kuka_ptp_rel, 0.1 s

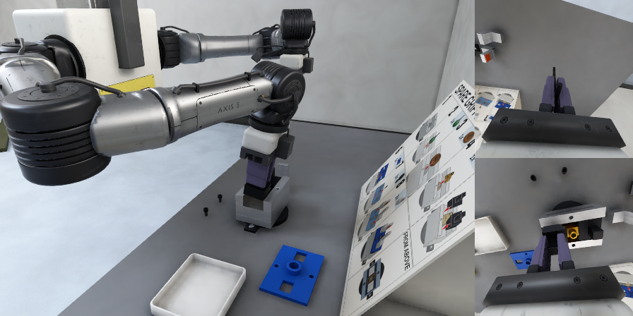R joints 86 36 -86 100 95 -96 66, 505 -152 105, -16 0 -99, 4 100 0, 16. L joints 88 46 -76 114 94 -102 68, 470 200 186, 0 0 -100, 0 100 0, 5. Torso joints 278. Base. Camera 701 -684 390, -38 83 -40, 91 41 -2

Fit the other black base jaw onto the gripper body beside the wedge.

R: PTP_REL {A1 -0.01, A2 0.10, A3 0.00, A4 0.09, A5 -0.29, A6 0.19, A7 -0.05}
R: GRIP(0.0)
L: GRIP(0.0)
